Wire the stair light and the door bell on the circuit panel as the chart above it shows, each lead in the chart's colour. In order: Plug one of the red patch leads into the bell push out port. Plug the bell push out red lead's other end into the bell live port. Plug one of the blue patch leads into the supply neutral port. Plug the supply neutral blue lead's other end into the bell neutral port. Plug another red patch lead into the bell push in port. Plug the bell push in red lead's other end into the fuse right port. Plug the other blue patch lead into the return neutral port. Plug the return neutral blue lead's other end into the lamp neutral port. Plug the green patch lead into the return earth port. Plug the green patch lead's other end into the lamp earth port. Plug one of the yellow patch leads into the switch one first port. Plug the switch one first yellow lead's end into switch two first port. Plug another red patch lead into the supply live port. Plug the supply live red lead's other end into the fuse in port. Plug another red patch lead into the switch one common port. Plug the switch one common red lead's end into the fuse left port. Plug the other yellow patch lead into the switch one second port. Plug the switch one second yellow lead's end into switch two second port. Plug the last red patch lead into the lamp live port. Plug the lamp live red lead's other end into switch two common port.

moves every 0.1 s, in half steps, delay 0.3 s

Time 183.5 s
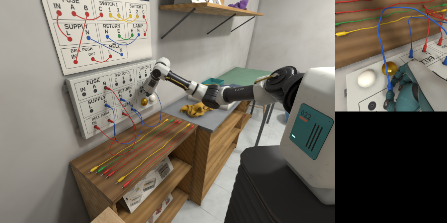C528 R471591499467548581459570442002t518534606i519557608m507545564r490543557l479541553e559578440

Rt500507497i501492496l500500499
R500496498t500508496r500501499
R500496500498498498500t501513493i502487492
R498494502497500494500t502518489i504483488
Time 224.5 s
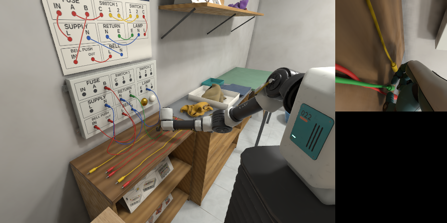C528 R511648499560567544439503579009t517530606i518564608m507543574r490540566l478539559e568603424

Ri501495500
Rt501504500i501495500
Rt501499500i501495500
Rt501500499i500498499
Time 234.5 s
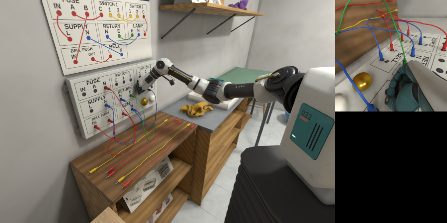C528 R461590491451566557444526421000t519541605i519551606m507545563r490543556l479541550e560572444

Rt499499499i501501500r499501498
Rt499496500i500503502m500500501r499500500l499500501
R502496500t499497500m500499504r500499502l500499503
Rt500499500i500501500m500498505r500498504l500499505
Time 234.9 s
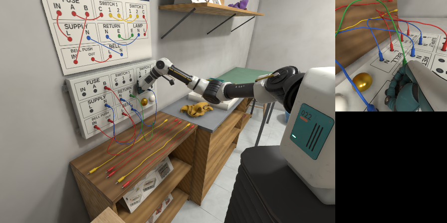C528 R461590491451566557444526421000t519541604i520551605m507546561r490544555l479542549e560573444

Rt501509496i501492495m500498505r500498504l500499504
Rt502516491i503486490m500499502r500499502
Rt502516490i502486490m500500499r500500499l500500501
R502494496t502513492i501489492
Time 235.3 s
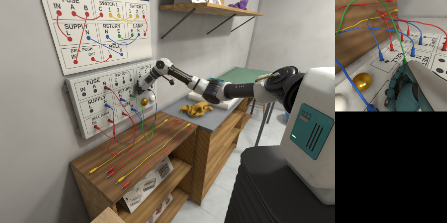C528 R461590491451566557444526422000t518537604i520553607m507545564r490543556l478541550e560572444

R516486486t502504497i501498497m500500502r500500502l500500502
R526476469498506500500t501490501i499512501m500498504r500497504l500499503
R531466439496518502500t500483503i498520503m499499507r500500505l500498506
R528462415495528505500t499483503m499500506r500499503
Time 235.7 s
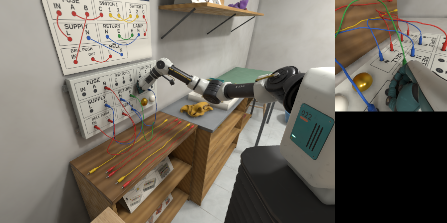C528 R461589491451566557444526421000t517541603i520551606m507544565r490542558l479541552e561572444

R522474398493534511500i498509502m500501505r500500502l501500504
R519490391490538517500t500497501i499502500m500501503r499500502l501500502
R523512392485540520500t501500500i500499499r499500502
R529530393483540524500t500501500r500500502
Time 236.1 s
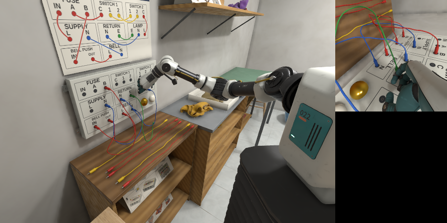C528 R466584481457566561435524428014t517527606i518568608m506543571r490541563l478539558e573571450

R538548400481538528500t500501500i500499500r500500502
R549562413478536532500t500501500i500499500
R555576428476534535500t500501500i500499500r500500501
R559594445471530539500t500501500i500499500
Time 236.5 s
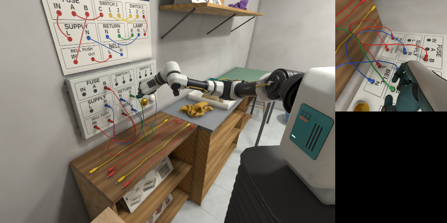C528 R471586460465566566416508447017t517524606i517569608m506544574r490540565l479539560e582575451

R555606462467524538500
R543608481467518536500t500501500i500499500
R527598493472514531500
R516582498477512523500
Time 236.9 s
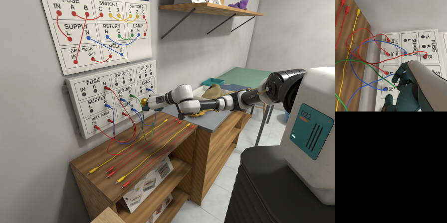C528 R483605444463569562407475472016t517526606i517568608m506544574r490540566l479539560e600591443

R508558497484508516500
R502530496491504509500
R500508498
hold
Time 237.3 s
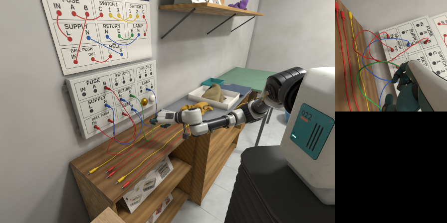C528 R488623442454572553412453488015t517526606i517568608m506544574r490540566l479539560e610600434

hold
hold
hold
hold
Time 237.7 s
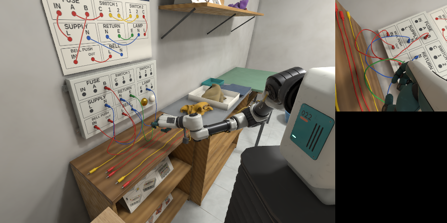C528 R488626442453572551414451490015t517526606i517568608m506544574r490540566l479539560e610601433

R496496498
hold
R498498498
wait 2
Rt501501502i501497501m500496499
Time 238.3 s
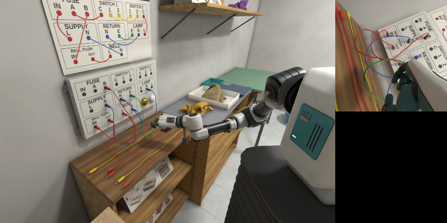C528 R488626442453572551414451490015t517526606i517568608m506544574r490540566l479539560e610601433

Rt502514503i503494502m500498504
Rt502514503m500502508
Rt500511503i502494502m499503508
Rt499504503i501494501m499503508
Rt499501504i501494501m499504508
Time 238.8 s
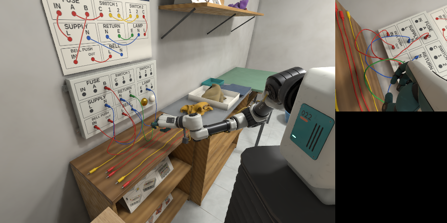C528 R488626442453572551414451490005t518533609i519564609m506541576r490540566l479539560e610601433

Rt499499504i500494501m500504508
Rt499497505i500494501m500505508
Rt499496505i500494500m500504507
Rt499497505i500496501m500503506
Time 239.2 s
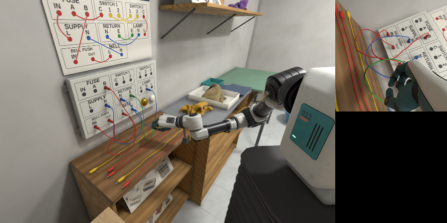C528 R488626442453572551414451490000t518540613i521557611m505546587r490540566l479539560e610601433

Rt499497504i499499502m500502505
Rt499497503m500501504
Rt500497503i500502503m500501504
R496504502i500502503m500500504
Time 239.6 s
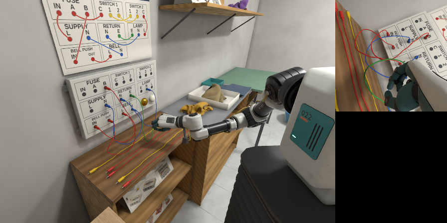C528 R488626442453572551414451490000t516535620i521550613m505551597r490540566l479539560e610601433

R486516512t500498502m500500504
R479528522t499496502i500502503m500501504
R477536527i500503503m500501504
R475536527i500503503m500501504
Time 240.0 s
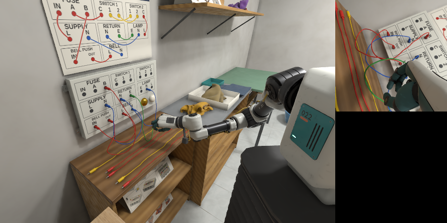C528 R487627442453572551414451490005t516533623i520553616m505551601r490540566l479539560e610601432

R475534527i501503503m500501504
R479530524i501503503m500501504
R484524518i500504503m500502504
R488514513i500504502m500502504
